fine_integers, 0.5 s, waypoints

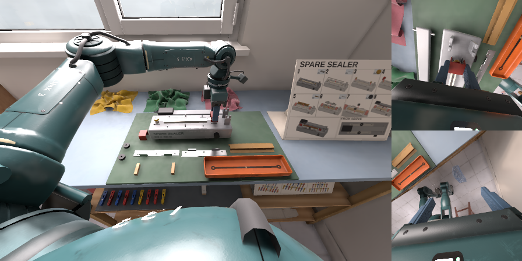R 337 -341 305, 0 1 -100, 0 -100 -1, 110. L 530 87 104, 0 0 -100, -94 -33 0, 33. Base. Head 18 45. Camera 107 25 438, 67 22 -71, 31 -95 0
33667,-34084,30513,-31351,-6,9,11000,52956,8671,10374,-25639,18130,-21,3332,0,0,0,3127,7842

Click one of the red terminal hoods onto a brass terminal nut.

33681,-34104,30521,-31352,-8,9,11000,52956,8675,9346,-25639,18131,-31,85,-14,8,0,3116,7831
